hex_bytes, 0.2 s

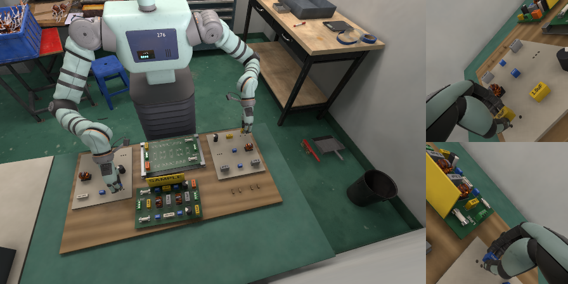R -320 694 305, 0 100 0, 24 0 -97, 8, tips 13 29 104, 20 49 105, 5 49 105. L 178 690 592, 0 100 0, -23 0 97, 9, tips 13 -28 104, 20 -50 105, 5 -49 105. Base. Camera 757, 4 80 60, 100 -5 0

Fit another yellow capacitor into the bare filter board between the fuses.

80A8007FC800800800FFF800800800800800800800800800800800800800800800FFF800800800800800800800800800800800800
